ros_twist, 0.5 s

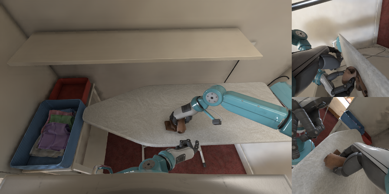R 368 -166 915, -1 -9 -100, 2 100 -9, 20, tips 15 26 125, 21 61 125, 4 61 125. L 282 -158 938, 84 -20 -50, 15 98 -14, 0, tips 32 -78 94, 29 -110 121, 5 -40 64. Base. Head 0 54. Camera 101 0 1502, 58 0 -81, 0 -100 0

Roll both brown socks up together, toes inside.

right_twist: {linear: {x: 0.002, y: 0.026, z: 0.004}, angular: {x: -0.54, y: 0.04, z: -0.16}}
right_gripper: {position: 0.015}
right_thumb: {thumb_x: 0.000, thumb_y: 0.003, thumb_z: -0.002}
right_index: {index_x: 0.000, index_y: 0.000, index_z: 0.000}
right_middle: {middle_x: 0.000, middle_y: 0.000, middle_z: 0.000}
left_twist: {linear: {x: 0.000, y: 0.000, z: 0.000}, angular: {x: 0.00, y: 0.00, z: 0.00}}
left_gripper: {position: 0.000}
left_thumb: {thumb_x: 0.000, thumb_y: 0.000, thumb_z: 0.000}
left_index: {index_x: 0.000, index_y: 0.000, index_z: 0.000}
left_middle: {middle_x: 0.000, middle_y: 0.000, middle_z: 0.000}
cmd_vel: {linear: {x: 0.000, y: 0.000}, angular: {z: 0.000}}
head: {pan: 0.00, tilt: 0.00}
